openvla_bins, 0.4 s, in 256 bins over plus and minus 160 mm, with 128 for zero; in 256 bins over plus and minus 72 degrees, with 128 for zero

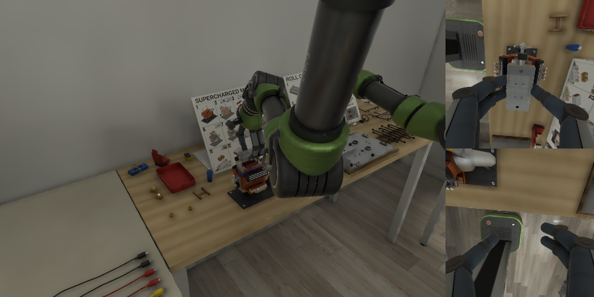R 304 8 906, 3 87 50, 74 -35 57, 65, tips 0 -42 145, 12 40 146, -12 40 146. L 84 10 920, 4 88 48, -52 -39 76, 31, tips 0 24 144, 12 -25 146, -12 -25 146. Base. Camera 1421, -3 -87 -50

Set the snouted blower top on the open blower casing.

128 128 128 128 128 128 132 128 128 128 128 128 128 128 128 128 129 132 131 128 129 126 34 128 128 128 128 128 128 128 128 128 128 128 128
